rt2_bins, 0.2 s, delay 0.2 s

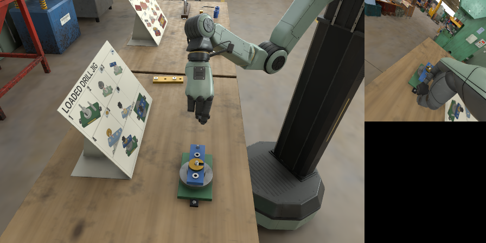R 647 86 140, -1 -1 -100, 51 86 -1, 22, tips 19 26 149, 20 81 150, 8 54 76, -14 52 68. Base. Camera 1001 608 649, -36 -67 -65, -88 47 0

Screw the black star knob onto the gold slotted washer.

0 149 156 126 128 129 150 238 128 128 128 128 128 128 128 128 128 128 128 128 128 128 128
